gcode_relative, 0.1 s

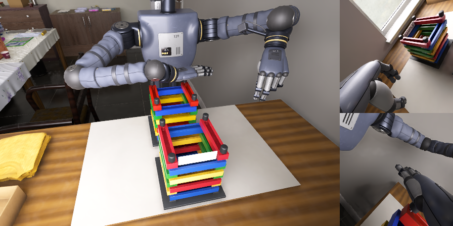R 363 42 155, -16 43 -89, -32 83 46, 30, tips 57 103 74, 27 143 97, 4 153 102, -17 145 97, -40 123 85. L 601 186 247, 0 0 -100, -88 48 0, 41, tips 16 -19 124, 24 -74 125, 6 -75 125, -10 -41 66, -21 -39 59. Base. Camera 1057 -193 564, -78 15 -61, 20 98 0

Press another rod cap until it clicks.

T1 G91 G1 X-2.0 Y-21.3 Z2.5 A0.0 B0.0 C2.7 S27.9
T2 G91 G1 X0.0 Y0.0 Z0.0 A0.0 B0.0 C0.0 S41.3
